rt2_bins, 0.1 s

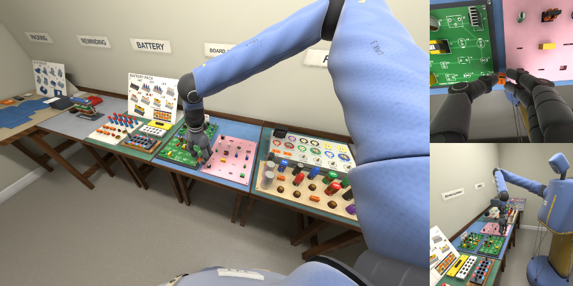R 611 4 884, 0 -1 -100, -57 -82 1, 11, tips 0 -17 177, 15 17 178, -15 16 179. Base. Head -7 43. Camera 139 -14 1424, 72 -9 -68, -12 -99 0

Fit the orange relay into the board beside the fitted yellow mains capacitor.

0 134 140 126 128 128 90 255 128 128 128 128 128 128 128 128 128 128 128 128 128 128
